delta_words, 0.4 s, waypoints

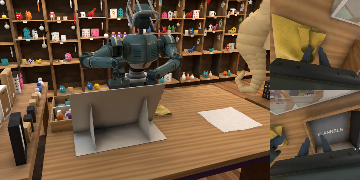R -89 450 1125, 0 100 1, -95 1 -30, 35. L 82 537 1174, -10 99 -12, -95 -13 -29, 25. Base. Camera 560, 0 33 94, 100 1 0

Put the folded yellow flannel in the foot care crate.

R away 1 L left 13 up 26 near 2 tipaway 0 open 3 B500500500
